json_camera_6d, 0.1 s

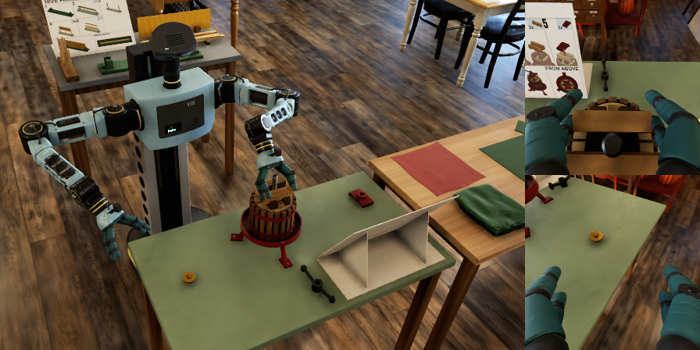R -419 214 1597, 62 77 13, -50 52 -69, 112, tips 19 -70 129, 19 70 129, -19 70 129, -19 -70 129. L 55 50 1614, 31 95 -9, -88 25 -39, 78, tips 19 48 133, 19 -45 134, -19 -57 132, -19 57 132. Base. Camera 2046, 5 -78 -62
{"right": {"position": [-0.419, 0.214, 1.597], "rotation": [0.601, -0.369, -0.709, -0.501, 0.517, -0.694], "gripper": 0.112, "thumb": [0.019, -0.070, 0.129], "index": [0.019, 0.070, 0.129], "middle": [-0.019, 0.070, 0.129], "ring": [-0.019, -0.070, 0.129]}, "left": {"position": [0.055, 0.050, 1.614], "rotation": [0.348, -0.199, -0.916, -0.884, 0.254, -0.391], "gripper": 0.078, "thumb": [0.019, 0.048, 0.133], "index": [0.019, -0.045, 0.134], "middle": [-0.019, -0.057, 0.132], "ring": [-0.019, 0.057, 0.132]}, "base": [0.000, 0.000, 0.000]}

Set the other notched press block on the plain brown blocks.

{"right": {"position": [-0.419, 0.215, 1.596], "rotation": [0.601, -0.369, -0.709, -0.501, 0.517, -0.694], "gripper": 0.112, "thumb": [0.019, -0.070, 0.129], "index": [0.019, 0.069, 0.129], "middle": [-0.019, 0.070, 0.128], "ring": [-0.019, -0.070, 0.129]}, "left": {"position": [0.055, 0.051, 1.614], "rotation": [0.348, -0.199, -0.916, -0.885, 0.254, -0.391], "gripper": 0.089, "thumb": [0.019, 0.055, 0.133], "index": [0.019, -0.053, 0.134], "middle": [-0.019, -0.053, 0.134], "ring": [-0.019, 0.053, 0.134]}, "base": [0.000, 0.000, 0.000]}
